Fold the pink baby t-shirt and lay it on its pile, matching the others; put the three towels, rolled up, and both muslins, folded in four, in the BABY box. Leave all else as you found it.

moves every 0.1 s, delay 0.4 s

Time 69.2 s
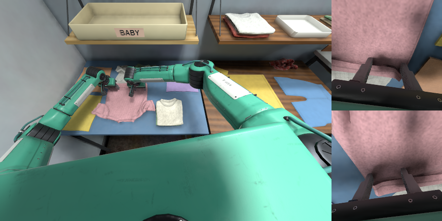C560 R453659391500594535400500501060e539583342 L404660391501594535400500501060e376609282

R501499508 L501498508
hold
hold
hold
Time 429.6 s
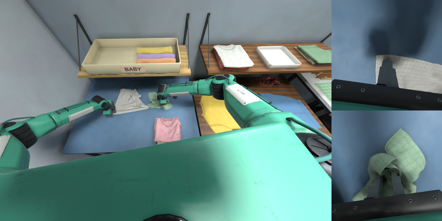C560 R496699388496597524502524403020e569598339 L396702363503598522497479598000e364597278

R509500501
hold
hold
hold
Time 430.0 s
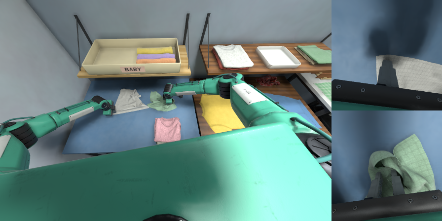C560 R507699390499597524502524403020e577596339 L396702363503598522497479598000e364597278

hold
hold
R502501499500500500492
hold
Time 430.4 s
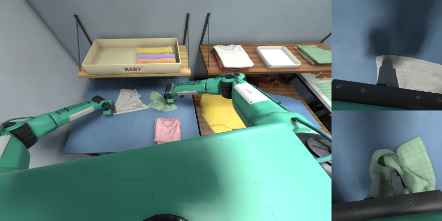C560 R508699390499597524503524403020e578596338 L396702363503598522497479598000e364597278

R502500500500500499495
hold
R501501499500500500497
hold
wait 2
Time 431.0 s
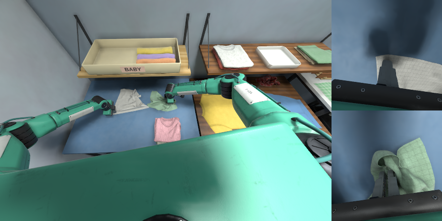C560 R509699391499597524503524403006e578596338 L396702363503598522497479598000e364597278

R501501498500500499497
hold
R501502499
hold
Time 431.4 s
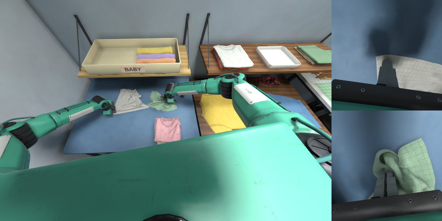C560 R508699391499597524503524403003e578596338 L396702363503598522497479598000e364597278

hold
R506501499500500500500
R510499500
R512498500
R512498501
